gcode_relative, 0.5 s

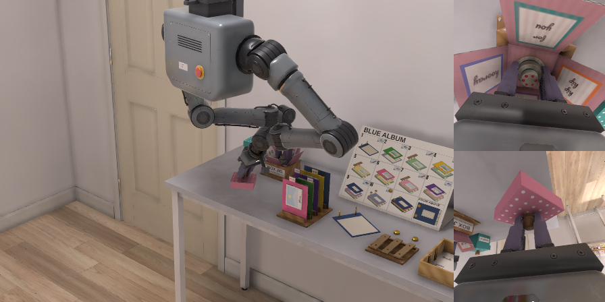R 126 -39 133, 2 52 -85, -100 3 0, 20. L 442 64 61, 0 0 -100, -17 99 0, 39. Base. Camera -1354 -1715 1185, 59 71 -39, 77 -64 0

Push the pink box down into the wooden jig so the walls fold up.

T1 G91 G1 X0.0 Y0.0 Z0.0 A0.0 B0.0 C0.0 S10.5
T2 G91 G1 X-0.2 Y0.3 Z-29.2 A0.0 B0.0 C0.0 S35.7
